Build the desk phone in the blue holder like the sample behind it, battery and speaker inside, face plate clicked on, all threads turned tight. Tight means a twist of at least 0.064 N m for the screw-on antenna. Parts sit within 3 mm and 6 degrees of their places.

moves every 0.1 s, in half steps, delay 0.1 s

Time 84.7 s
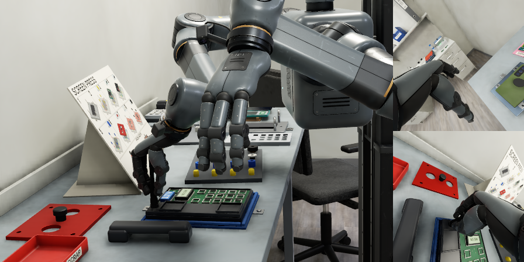C513 R472597545501600500422500562009t517533624i525558625m506558625r487542557e496525617 L509554449501600500540500592096t517513622i529394623m506393625r482393621e596554478

R500500503499426499500t500494500i501509500m500508500r500499505e478470554
R500500503499408499500t500496500i501506500m500506500r500499505
R501498501499400499500r500499506e478468579
R501498501499398499500r500499505
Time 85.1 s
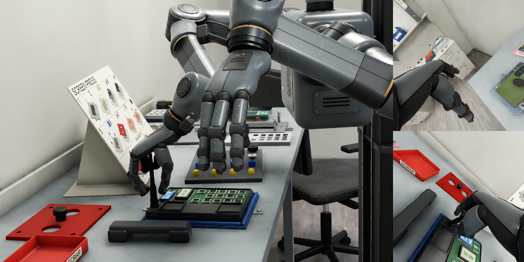C513 R472597545500600500400500510022t516527624i525566625m506566625r487541561e491520628 L509554449501600500540500592096t517513622i529394623m506393625r482393621e596554478

R501500501499396499500e487480582
R501500501500398497500r500500502
R500500500500398497500r500500501
R499500501499402499500r500500501e502480547
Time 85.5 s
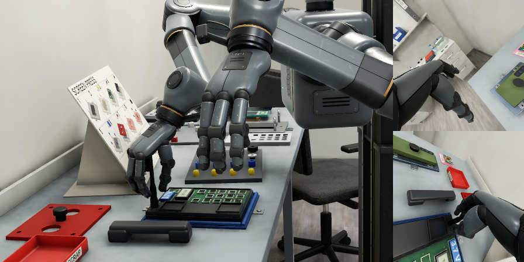C513 R472597545500600501421501439023t516527624i525566625m506566625r487540566e489516644 L509554449501600500540500592096t517513622i529394623m506393625r482393621e596554478

R499500501499420499500
R497498500499436499500e511456497
R499498499499446499500
R497498500499448499500
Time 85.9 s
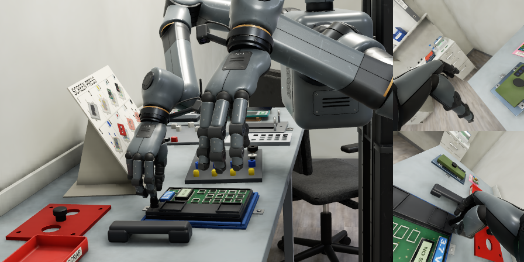C513 R472597546500600501466501406023t516527624i525566625m506566625r487540567e490510649 L509553449501600500540500592096t517513622i529394623m506393625r482393621e596554478

R497498500499452499500e497508497
R499498499500454500500e480566526
R500502503501452499500e476598533
R500502503500448500500e483604523
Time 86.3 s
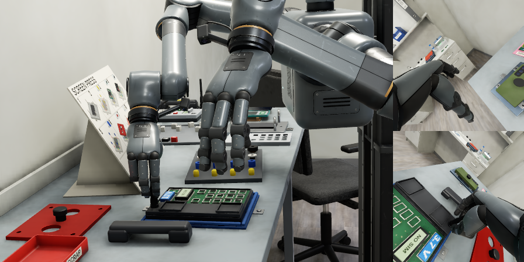C513 R471596545500600501501501400023t516527624i525566625m506566625r487540567e489511649 L510554449501600500540500592096t517513622i529394623m506393625r482393621e596554478

R500500500500434500500e492620500 Le500502500
R500500500500414500500t500502500i500499500m500498500
R500500500500402500500t500505500i500495500m500495500
R500500500500398500500m500495500
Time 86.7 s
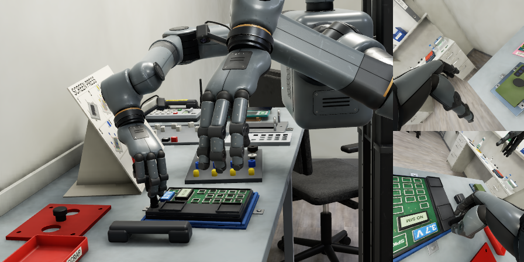C513 R471597546500600500552500414021t516528624i525566625m506565625r487540567e487534649 L509553449501600500540500592096t517513622i529394623m506393625r482393621e596554478

R500500500500414500500t500505500i500495500m500495500
R501500499500436500500t500504500i500495500m500495500
R500500500501464501500t500504500i500495500m500495500
R500498500501486501500t500499500i500495500m500495500
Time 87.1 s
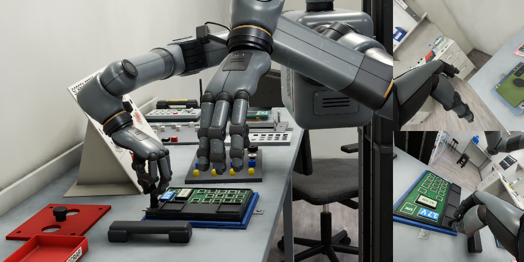C513 R471597546500600499589499455010t516533624i525560625m506559625r487540567e490540631 L509554449501600500540500592096t517513622i529394623m506393625r482393621e596554478

Rt500499500i499495500m500495500
Rt501506498i500497499m500498498
R499500501501500501500t502515496i500496498m500496497r500500497
Rt502521493i499493497m500494496
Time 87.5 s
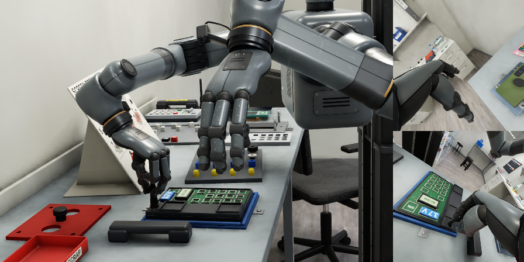C513 R471597546500600500591500458007t517533624i524557625m506556625r487540567e491539628 L509554449501600500540500592096t517513622i529394623m506393625r482393621e596554478

R500500500i499491496m500493496r500500497
R500500500500516500500i499490496m500492496r500500497
R501500499500538500500r500500497e486496545
R499500501500566500500r500500497
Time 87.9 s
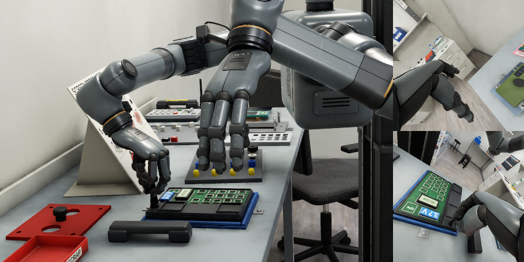C513 R471597546500600500587500450004t516536623i524557624m506556624r487540562e491540629 L509554449501600500540500592096t517513622i529394623m506393625r482393621e596554478

R500500503501588501500r500500497
R500500503499598501500e485468598
R501500501499596501500r500501497
R501498501500584500500e499408538
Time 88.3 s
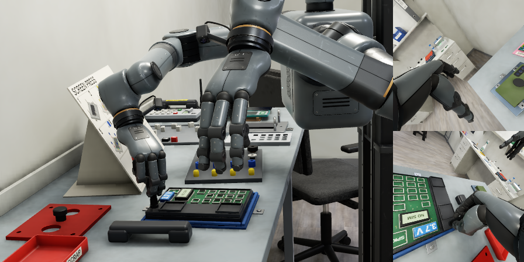C513 R471597546499600501540501409004t516536623i524557625m506556624r487540559e487536647 L509554449501600500540500592096t517513622i529394623m506393625r482393621e596554478

R500500500500568500500e507384504
R499500501499558501500r500501499e514390486
R499498501499554501500
R499498501500556500500
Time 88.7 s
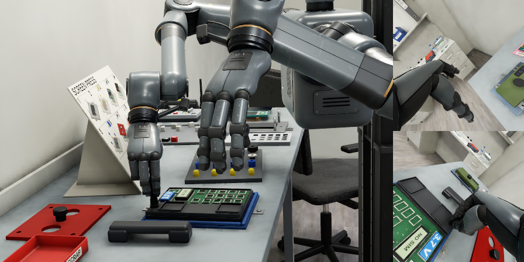C513 R472597545500600500493500400004t516536623i524557625m506556624r487542557e488515651 L509554449501600500540500592096t517513622i529394623m506393625r482393621e596554478

R500500500500558500500
R500500500500560500500
R500500500500566500500
R500500500499582501500e494530483
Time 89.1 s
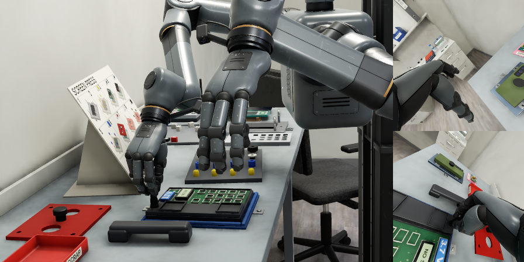C513 R472597545500600501452501412004t516536623i524557625m506556624r487542557e489512650 L509554449501600500540500592096t517513622i529394623m506393625r482393621e596554478

R499500499499596501500
R499498499499602501500e502514441
R499498499501604501500
R497498500501604501500e513514418
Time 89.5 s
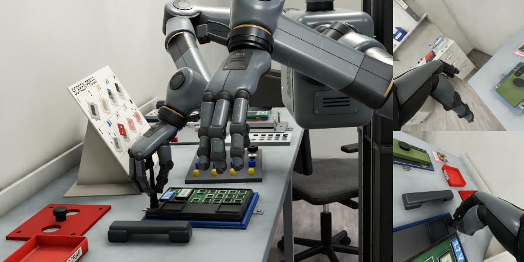C513 R472597545501600499407500464004t516536623i524557624m506556624r487542557e488518643 L509553449501600500540500592096t517513622i529394623m506393625r482393621e596554478

R497498500501602501500
R497498500501602501500e523528416
R499500501501594501500t502511497i500494498m500495498r500501500
R499500501501574501500t500502500i500499500m500499500r500501500e526510439
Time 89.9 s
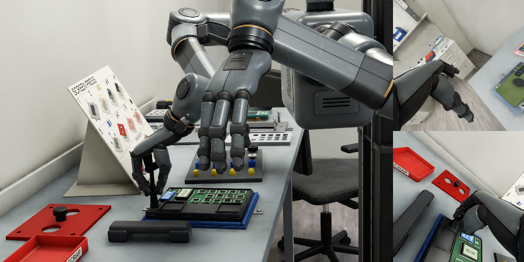C513 R472597545500600500407501537004t516536623i524557624m506556624r487542557e492523626 L509554449501600500540500592096t517513622i529394623m506393625r482393621e596554478

R499498501500550500500t500499500i500501500m500501500r500499500
R500500503500524500500t500499500i500502500m500502500r500499500
R501500501500500500500t500499499i500502499m500502499
R500500500500474500500t500498500i500503500m500503500
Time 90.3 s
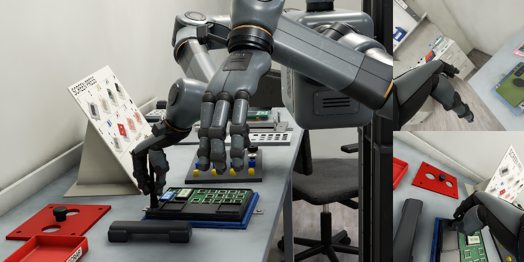C513 R472597545500600500423500564009t516533624i525559625m506557624r487542557e496525617 L509554449501600500540500592096t517513622i529394623m506393625r482393621e596554478

R499500501500450500500t501494500i501507500m500508500r500499503
R500500503501424499500t501494500r500499505e479468555
R501500501500406497500t501496500r500499507
R501498501499400499500t500499500r500499506e478470579
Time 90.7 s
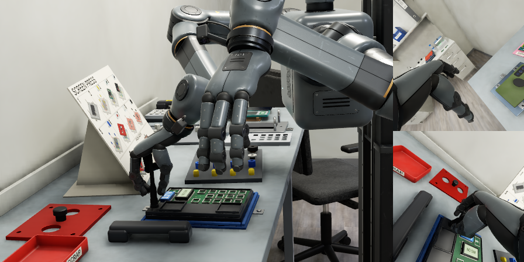C513 R471597545500600501403500525021t517528623i525565624m506565624r487541560e493521624 L509554449501600500540500592096t517513622i529394623m506393625r482393621e596554478

R501500501499400499500r500500505
R501500501499400499500e488480578
R501500501500398497500
R501498501500398497500
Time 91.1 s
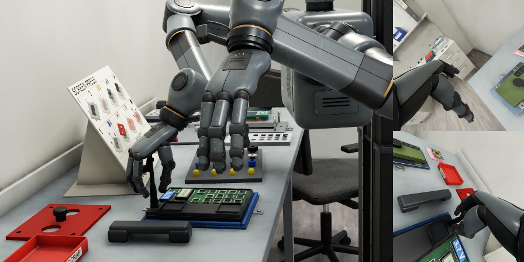C513 R472597545500600501412500453022t517527624i525566624m506566624r487540566e489516640 L509554449501600500540500592096t517513622i529394623m506393625r482393621e596554478

R500500503499404499500e500484545
R499500501497418497500
R497500500500432497500
R497500500500438497500t500504500i500497500m500497500
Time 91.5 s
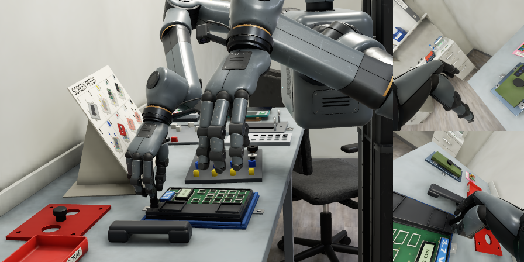C513 R472597546500600501459501409022t517527624i525566624m506566624r487541566e489512650 L509553449501600500540500592096t517513622i529394623m506393625r482393621e596554478

R499498499499444499500t500505500i500496500m500496500e507480484
R499498499499448501500t500505500i500496500m500496500e489540514
R501500501500450500500t500505500i500495500m500496500e478588531
R500500503500450500500t500504500i500495500m500496500e480604528
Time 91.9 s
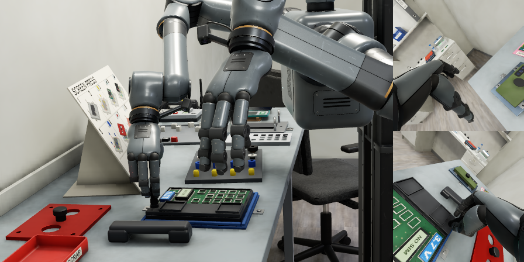C513 R472597545499600501498501400014t517532624i525562625m506562624r487541566e490510648 L510554449501600500540500592096t517513622i529394623m506393625r482393621e596554478

R499500501500448500500t500499500i500495500m500496500
R500500500499452499500t500498500i500495500m500495500
R501500499499472499500i500499500m500495500
R500500500500490500500i500500499m500495500
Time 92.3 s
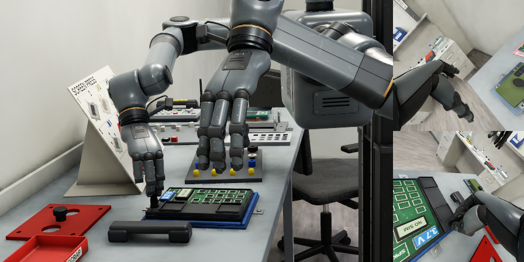C513 R471597546500600500531499405009t517532624i524558625m506557624r487541566e487528651 L509554449501600500540500592096t517513622i529394623m506393625r482393621e596554478

Rt501507498i500497499m500500499
R500500503t501512497i499494498m500498498r500500497
Rt501509498
Rt501509498m500496498r500500497
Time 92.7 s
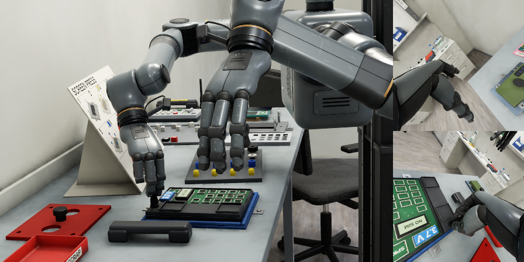C513 R471597546500600500533500406006t517534623i524558625m506556624r487541565e487529650 L509554449501600500540500592096t517513622i529394623m506393625r482393621e596554478

R500500500500502500500t501512496i499492497m500494497r500500497
R500500500500512500500t502516494i499490496m500492496r500500497
R500500500501522501500
R500500500501536501500t502517495i499490497r500500497
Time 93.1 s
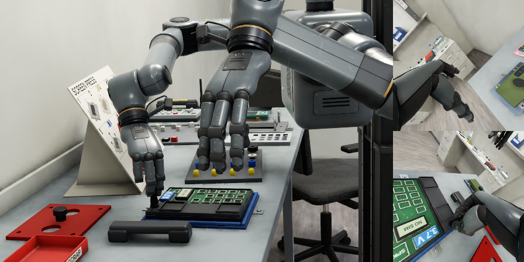C513 R471597546500600500527500404005t516535623i524557624m506555624r487541561e487528651 L509554449501600500540500592096t517513622i529394623m506393625r482393621e596554478

R500500500501546501500
R500498500500550500500r500501497
R500500500500550500500t503519493i499488496m500492496
R500500500500550500500t503517494i499490496m500493497
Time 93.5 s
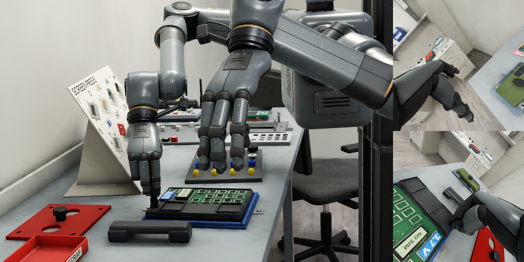C513 R471597545500600501495501400004t516535623i524557625m506555624r487541558e488519652 L509554449501600500540500592096t517513622i529394623m506393625r482393621e596554478

R501500501500550500500r500501499
R501500501500550500500
R500500500499550501500t504518493i499490496m500491495r500501499
R500500500499550501500t505520492i499489496m500490495
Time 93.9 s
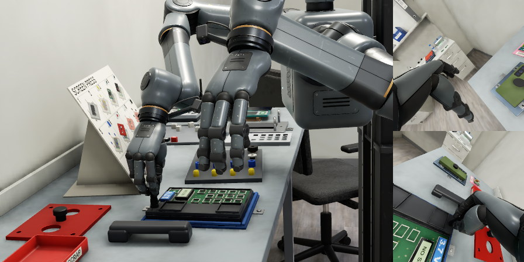C513 R472597545500600501460501408004t515535623i524556624m506556624r486542557e488515652 L509554449501600500540500592096t517513622i529394623m506393625r482393621e596554478

R500500500500550500500t506523491i499488495m500489494
R500500500500552500500t506516495i499491497m500491496
R500498500500550500500
R500498500500550500500t508519493i499490496m500490495e500506475
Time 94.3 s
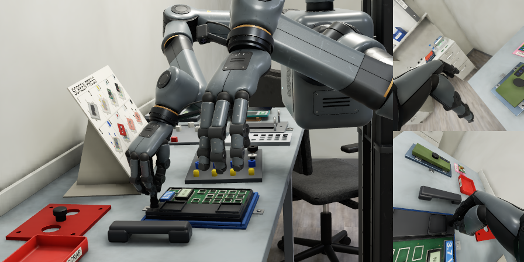C513 R472597545500600500430500429004t513535623i524555624m506556624r486543556e487521651 L509554449501600500540500592096t517513622i529394623m506393625r482393621e596554478

R500500500500550500500t509522491i499489495m500489494
R499500501501550501500t509524490i499489495m500487493
R500500503501550501500e504502462
R499498501500550500500
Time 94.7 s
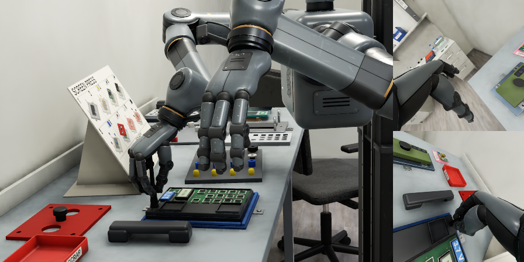C513 R472597545500600500409500459003t513536623i524554624m506557625r486543556e487523645 L509554449501600500540500592096t517513622i529394623m506393625r482393621e596554478

R499500501500490500500t510524490
R500500503
hold
hold
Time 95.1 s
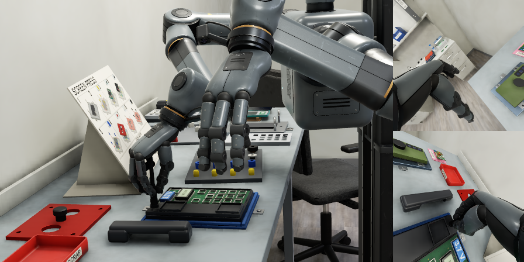C513 R472597545500600500409500459003t516536623i524554624m506557625r486543556e488523643 L509554449501600500540500592096t517513622i529394623m506393625r482393621e596554478

hold
R499500501500506500500
R499498501500512500500
R499498501500522500500
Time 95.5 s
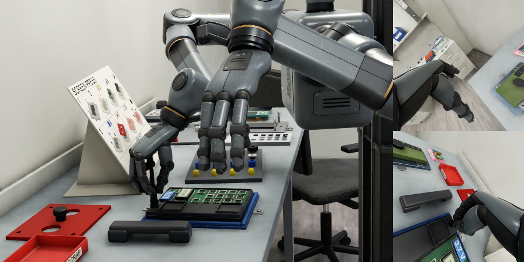C513 R472597545500600500407500462003t516536623i524554624m506557625r486543556e488523643 L509554449501600500540500592096t517513622i529394623m506393625r482393621e596554478

R499498501500528500500
R500498503500524500500
R499498504500518500500
hold
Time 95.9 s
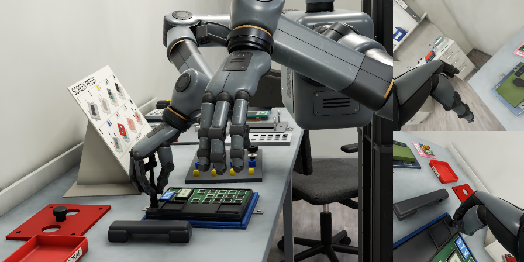C513 R472597545500600500403500478002t517537623i524553623m506558625r486543556e488524639 L509554449501600500540500592096t517513622i529394623m506393625r482393621e596554478

hold
R500500503500500500500t506522491i499492497m500484493
hold
hold
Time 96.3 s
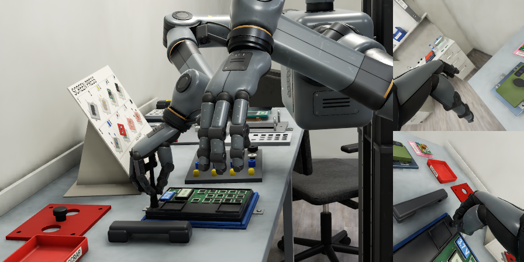C513 R472597544500600500402500480001t520538623i524552623m506558625r486543556e488525638 L509554449501600500540500592096t517513622i529394623m506393625r482393621e596554478

Rt502522491i499491496m500483491
Rt501519493i499493497m500486493
Rt500508498i500497499m500494498
Rt500499500i500501500m500501500
Ri500501500
Rt500498500i500502500m500501500
Rt500498500i500502500m500502500
Rt500495500i500505500m500504500r500500501
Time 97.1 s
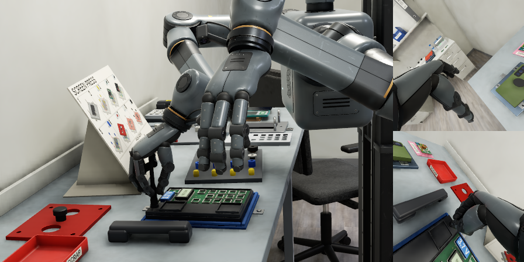C513 R472597545500600500402500480005t520535623i524554624m506560625r486543556e488525638 L509554449501600500540500592096t517513622i529394623m506393625r482393621e596554478

Rt498488500i501514500m500511499r500499505
Rt498488500i502519500m500511499r500497506
Rt497492500i501515500m500507499r500498507
Ri500505500r500499505
